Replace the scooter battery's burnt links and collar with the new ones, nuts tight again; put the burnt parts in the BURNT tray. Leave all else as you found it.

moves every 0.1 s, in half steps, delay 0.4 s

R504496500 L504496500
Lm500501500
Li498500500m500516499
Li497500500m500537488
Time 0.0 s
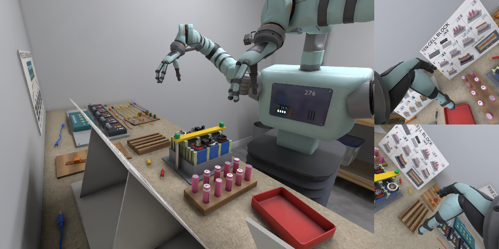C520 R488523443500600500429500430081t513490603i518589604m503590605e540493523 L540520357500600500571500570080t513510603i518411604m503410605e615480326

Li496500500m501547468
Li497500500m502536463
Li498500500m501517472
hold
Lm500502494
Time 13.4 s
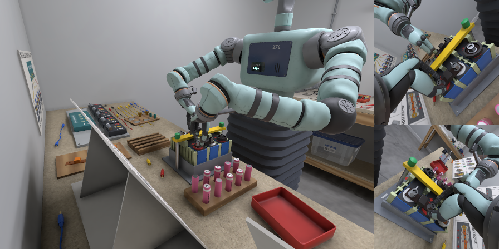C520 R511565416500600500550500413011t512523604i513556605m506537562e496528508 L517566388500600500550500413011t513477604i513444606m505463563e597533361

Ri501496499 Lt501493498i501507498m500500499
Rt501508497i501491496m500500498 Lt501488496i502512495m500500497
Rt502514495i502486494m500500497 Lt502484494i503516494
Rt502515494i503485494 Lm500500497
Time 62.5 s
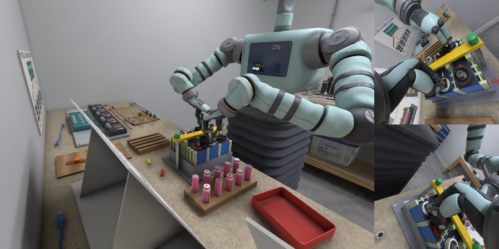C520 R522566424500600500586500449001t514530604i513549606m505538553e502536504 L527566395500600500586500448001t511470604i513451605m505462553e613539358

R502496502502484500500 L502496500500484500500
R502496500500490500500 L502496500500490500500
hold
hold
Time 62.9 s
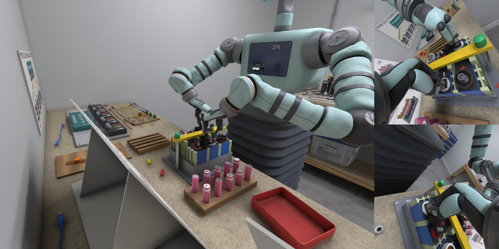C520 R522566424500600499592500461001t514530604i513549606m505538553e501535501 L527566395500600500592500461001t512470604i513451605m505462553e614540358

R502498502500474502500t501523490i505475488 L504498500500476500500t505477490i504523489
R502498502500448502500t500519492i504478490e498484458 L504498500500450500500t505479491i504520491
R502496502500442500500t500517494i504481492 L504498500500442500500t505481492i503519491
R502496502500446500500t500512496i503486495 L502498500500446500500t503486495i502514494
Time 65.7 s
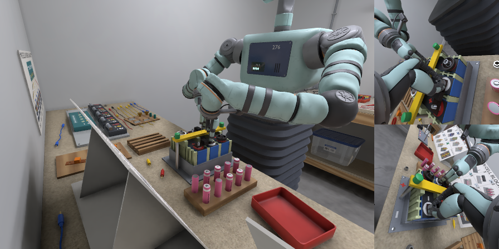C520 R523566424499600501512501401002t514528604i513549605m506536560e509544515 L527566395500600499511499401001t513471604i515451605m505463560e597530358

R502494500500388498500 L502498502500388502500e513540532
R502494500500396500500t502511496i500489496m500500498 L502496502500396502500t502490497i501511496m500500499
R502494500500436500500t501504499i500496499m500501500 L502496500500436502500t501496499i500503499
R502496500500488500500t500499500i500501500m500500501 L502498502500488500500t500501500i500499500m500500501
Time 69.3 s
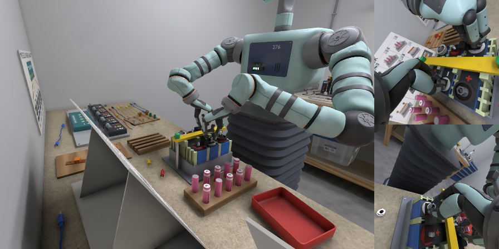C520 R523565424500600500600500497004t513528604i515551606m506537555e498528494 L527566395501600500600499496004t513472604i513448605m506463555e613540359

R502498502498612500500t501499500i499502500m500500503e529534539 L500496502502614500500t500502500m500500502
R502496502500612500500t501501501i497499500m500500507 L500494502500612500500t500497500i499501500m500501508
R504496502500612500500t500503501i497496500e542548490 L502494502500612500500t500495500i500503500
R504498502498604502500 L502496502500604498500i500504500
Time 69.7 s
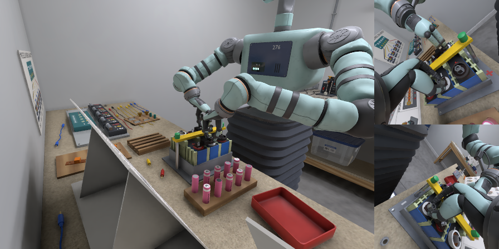C520 R522565424499600501564501423008t512525604i516554605m506537555e501536511 L527566395501600499564499423007t513474604i513446605m506463555e608532354

R504496502498566502500t500504500i500494500 L502496502500564500500t500499500i500504500
Rt500504500 Lt500501500i500504500
Rt500501500i500496499 L504498502498502500500t500496499i500503499
Rt501506498i502491497m500500499 Lt500489497i501508497m500500498
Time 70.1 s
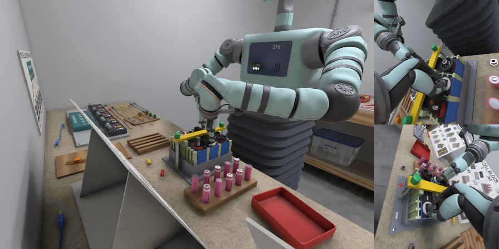C520 R523565424500600501483501401007t513525604i513554606m506536561e508544515 L527566395500600500482500402005t513473604i513446605m506464561e591524358

R502498500500492500500t502512496i503485494m500500497 L502498500500492500500t501483494i502512495m500500497
R502498500502452500500t502515494i503484493 L502496500500452500500t502483494i502513495
R502498502502408500500t501516494i502483493m500500497e453452530 L502496500498410498500i502514495m500500497e565536472
R502496502500390500500i502484494m500500497 L502498500500392500500m500500497
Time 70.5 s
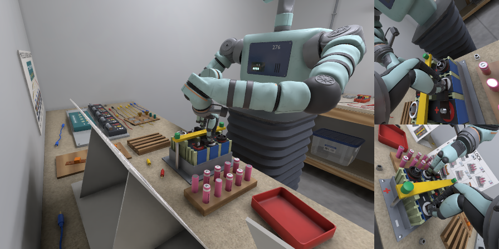C520 R523565424500600500456500410003t513528605i513551606m506537562e513548512 L527566395500600500455500411004t513473605i513450605m506464563e585521361

R502496500498388500500t501514495e462454497 L502496500500388502500
R500496500500388498500m500500497 L502496500500388502500m500500497
R500496500500388498500e474466449 L502498500500388502500e566524488
R502496500500388498500 L502498500500388500500
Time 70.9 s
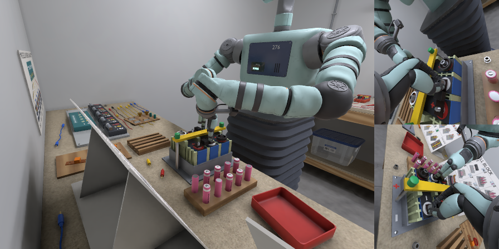C520 R523566424500600501480501402001t513529604i514549605m506537560e507543515 L527566395500600499480499402001t512471604i513450605m506464560e592525358

R502496500500386498500t501515495m500500498 L504498500500388500500m500500498e530530511
R502496500500386500500 L502498502500388502500
R504496500500396500500t501511496i502488495 L502496500500396502500t502489496i502511496
R502496500500438500500t500504499i501496499m500500501 L502496500500436502500t501496499i501504499m500500501
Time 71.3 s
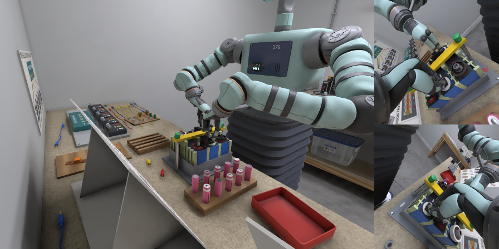C520 R523565424499600501569501428001t513529604i513549606m506537556e500534510 L527566395501600499569499428001t512470604i513450605m506464556e609531353

R502496502500488502500t499500500i500501500 L502498502498488500500t500501500i500499500
R502496502500544502500t499499500i500501500e501522534 L502498502498546498500t500501500e507484482
R502498502502590502500t499498500i500502500 L502498502498590498500t500502500i500498500
R502498502500608500500t499498500i499502500 L502498500500610500500t500502500i500498500
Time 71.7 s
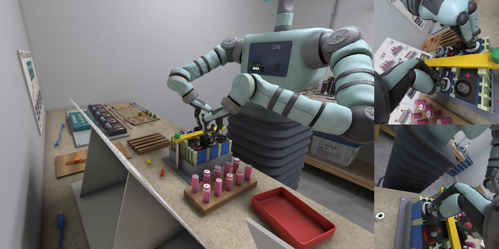C520 R523565424500600500600500504001t514529604i513549605m506537554e497525492 L527565395500600500600499503001t512470604i513450605m506463554e612538357

R500496502498610500500t500496500i499504500e513534582 L500496500502614500500t500503500i500497500e479462483
R500498504500610500500t500497499 L500496500502612500500
R502498504500610500500e520530559 L500494502502612500500t500502500
R502498502498610500500i500502500m500499503 L500496502502612500500t500502500m500500503
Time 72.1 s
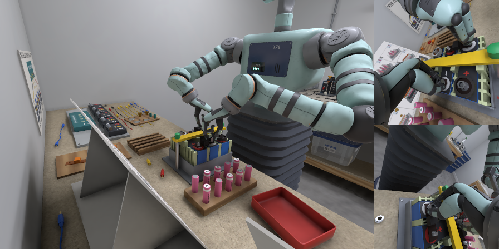C520 R523565424499600501597501477005t513527605i513551606m506537556e497528498 L527566395501600499597499477004t512472604i513447605m506463556e613535354

R502498502498610502500t500502501i501496500m499500507e531540517 L500496502502612500500t501497500i500503500m499500507
R502498502500610502500t500503501i501493500 L502496504500612500500t501496500i500505500
R504496502498602500500t500504501e543550472 L502496502500604500500i500506500
R504496500498562502500t500505500i500498499 L502496500500564500500t500501500i500506500
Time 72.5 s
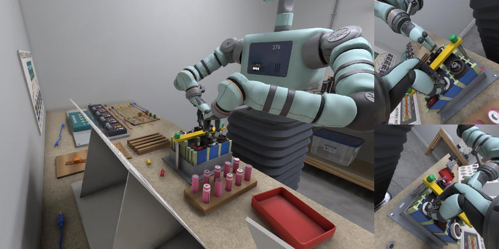C520 R523565424500600501547501412010t513523604i512555606m506537556e501535514 L527566395501600499545499411008t512475604i513444605m506463556e604528353

Rt500505500 L502496502498520500500t500497499i500504499
R502498502t500504499i501493498 Lt500491497i501509496m500500498
R502498502500494500500t501509497i502487496m500500498 L502498500498492500500t501484495i503514494m500500497
R502498500502454500500t501514494i503481493m500500497 L502498500498454500500
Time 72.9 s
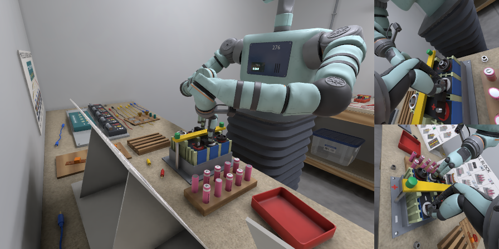C520 R523565424501600500467500406006t513525605i513551606m505537562e508544514 L527566395500600501464501407005t513473605i513448606m505464562e587521360

R502498500502410500500i503481493 L502496500500410500500t501489497i501509497m500500497e567534470
R502496502500392500500t501514495i503482493m500500497e459448518 L502496500500390500500t502491497i500507497m500500497
R502496502498390500500 L502498500500388500500t503490497i501509497
R500496502500388498500m500500497e471462471 L502498500500388502500t503488496i502511496m500500497
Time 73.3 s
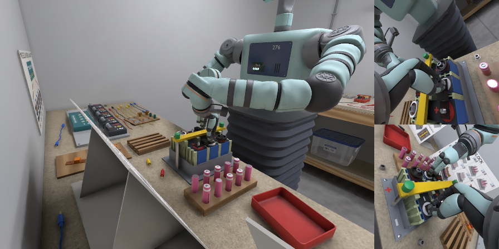C520 R523565424500600500461500408003t513528605i513550606m505537562e509546513 L527566395500600500458500409002t513472604i513451605m505463561e585520361

R500496500500388498500 L502496500500388502500t502487496i502513495e568524486
R502496500500388498500 L504498500500388502500t502486495i502515494m500500498
R500496502500388498500m500500498 L502498500500388502500m500500498e530530509
R500496500500386500500 L502498502500388502500m500500498
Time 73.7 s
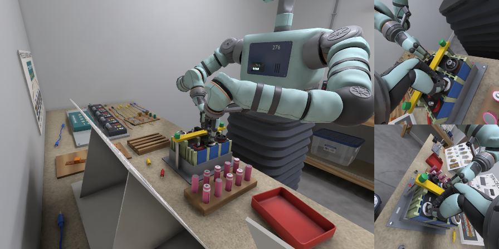C520 R523565424499600501524501403002t513529604i513549605m505537559e501535516 L527565395501600499522499403002t512471604i513450605m505463558e601526353

R502496500500396500500t500511496i502487495 L502496502500394502500t502490497i502511496
R502496500500436500500t500504499i501496499m500500501 L502496500498434502500t501497499i501504499m500500501
R500496500500486500500t499500500i500501500 L502496500498488500500t500501500i500499500
R500496502500544500500t500499500i500502500e501518534 L502498502498546498500t500501500i499498500
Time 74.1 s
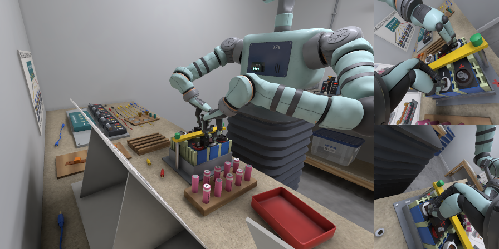C520 R523565424499600500589501454002t513528604i513549605m505537557e497528502 L527565395501600499588499453001t512470604i513450605m505463555e612532352

R502498502500590502500t499498500 L502498502498590498500t500501500i499498500e513464470
R502498502500608502500t500497500i500502500 L502498502500610500500t500502500i500498500
R500498502500610500500t500495500i499506500m500500501 L500498502502614500500t500503500i500498500
R500498502500610500500t500495500m500500502e515528574 L498496500502612500500e458474500
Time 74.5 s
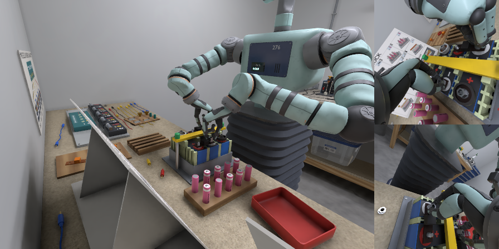C520 R523565424500600500599500510004t514527604i513550606m505537556e496523491 L527565395500600500600500509003t513472604i514449605m505463555e611537356

R500498504498610500500t499498500 L498494500502612500500
R502496504498612500500i500501500m500500502e524532541 L500494502502614500500t500502500m500501502
R504498502498610500500t499504500i500495500m500499504 L502496504500612500500t500498500i499503500m500500507
R504498502498610500500t500506500i501493500e536548491 L502496504500612500500t500496500i500505500m500500507
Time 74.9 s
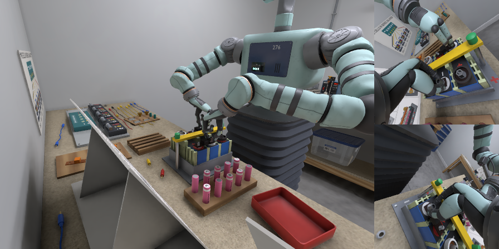C520 R523565424499600501579501439008t513524604i513553606m505538557e497529507 L528566395501600499578499438006t512473604i513446605m505463555e610528350

R504496502498602502500 L502496502500604500500i500505500
R502496500500562502500t500505500i500498499 L502496500500564500500t501500500i500502500
R502496500500520502500t500503500i500497499 Lt501496499i501505498m500500499
Rt501504499i501492498 Lt501490497i502511496m500500497
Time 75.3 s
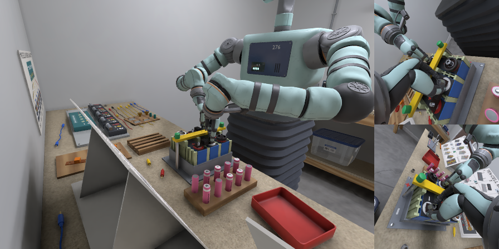C520 R522565424500600501506501400011t512523605i513556606m505537560e502536516 L527565395500600500504500400008t512475604i513446605m505464558e595523355

R502498500502494502500t501510496i502487496m500500498 L502498500498494500500t501485495i503515494
R502500500502454500500t501515494i503482493m500500497 L502498500498454500500i502513495m500500497
R504498502500410500500e463454531 L502498500498408500500t500490497i501510497m500500497
R504496502500392500500t501515495m500500497 L502496500500390500500t501492498i501508498
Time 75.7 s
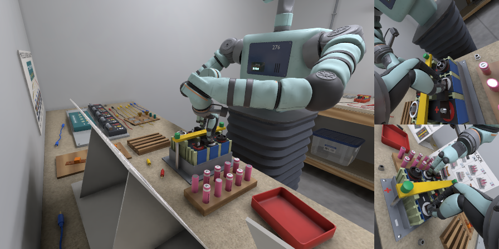C520 R522565424500600500458500409004t513527605i513551605m505537562e507543512 L527565395500600501456500410004t513473604i513449605m505463562e585519360

R502496500500388498500t501514495e468454495 L504496498500388500500t501490497i501510497m500500497e583532469
R500496500500388498500m500500497 L502498498500386502500t502489496i502512495
R500496500500388498500e482470449 L502498500500386502500t502488496i502514495m500500498
R502496500500388498500 L504498500500388502500t503486495i503515494m500500498e550518492
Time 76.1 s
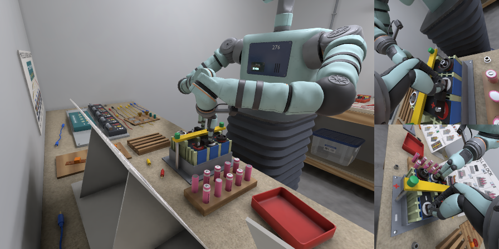C520 R523565424499600501492501400001t513529604i513549605m505537560e503538516 L527565395500600499490499401002t512471604i513451605m505463558e592521356

R502496500500386498500m500500498 L504498500500388502500m500500498
R502496500500388500500 L504498502500386502500m500500498
R502496500500396500500t500511496i502487495 L502496502500394502500t502490497i501512496e489544532
R502496502500436500500t500504499i501496499m500500501 L502496502500436502500t501497499i500504499m500500501
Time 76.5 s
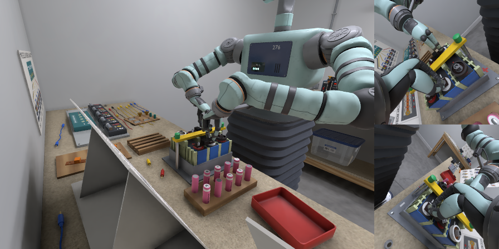C520 R523565424499600501569501428001t513529604i513549605m505537557e497529510 L527565395501600499569498428001t512471604i513450605m505463556e608526350

R502496502500490502500t500499500i500501500 L502496502498488502500t500501500i499499500
R502496502500546502500t500499500i500501500 L502498502498544500500t500501500i500499500
R502498502500590500500t500498500i500502500 L502500502500590498500t500501500i500498500
R500498502500608500500t500498500i500502500e503532586 L502498502500608500500t500502500i500498500
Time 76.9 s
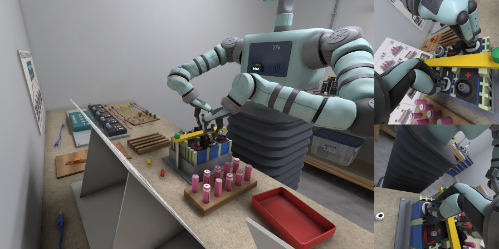C520 R523565424500600500600500504002t513529604i513549605m505537555e496523492 L527565395501600500600499503001t512471604i514450605m505463554e611533354

R500498502500612500500t500497500i500504500 L500494502502612502500t500503500i500498500e482466487
R502498502500612500500t500497500i499503500 L500494500502612500500i500498499
R502498502498610500500t500499500i499503500m500500501e514524560 L500496500502612500500
R500498504498610500500t500499500m500500502 L500496502502612500500t500502500m500500504
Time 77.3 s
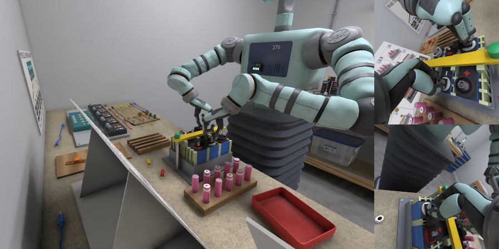C520 R523565424500600500597501477005t513526604i513551606m505537556e495525499 L527566395501600499597499476004t512472604i514447606m505463555e612530351

R502498504498610500500t500503500i500496500m500500506e527540517 L500496504500614500500t500499500i499502500m500500508
R504498502500610502500t500505500i501494500 L500496502500614500500t500497500m500500507
R504496502500604502500i501494500e537552467 L502496502500604500500i499503500
R504494500498564502500t500504500i500499499 L504496502500564500500t500497500i500504500
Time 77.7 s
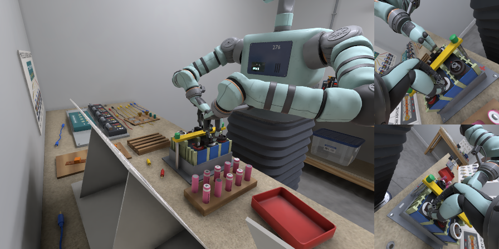C520 R523565424500600501547501412010t513524604i513555606m505537557e497530514 L527565395501600499546499411008t512475604i514445605m505463555e604523350

R504496500498522502500t499500500i500496499 L504496502t500502500i500504500
Rt500506498i501491497m500500499 Li500504500
Rt501512496i502485496m500500497 L502498502498500500500t500498500i500501500
Rt502515494i503483493 L502498500t501491498i501506497m500500498
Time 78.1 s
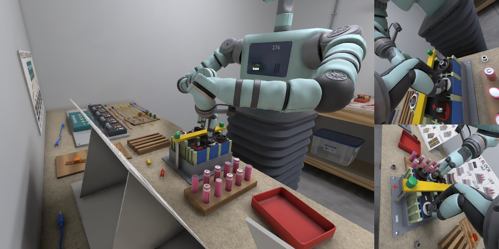C520 R523565425501600501467501406005t513527604i513552606m505537562e504539513 L527565395500600501464500407006t513473604i513447605m505463562e586518358

Rm500500497 Lt501485496i502512495m500500497
R502496502500492500500t502515495i503483494m500500497 L502496500498492500500t501489496i502509496
R502498502502452500500i503484494 L502496500498452500500t501495499i501504499m500500497
R502498504502410500500m500500497 L502496500500410500500m500500497
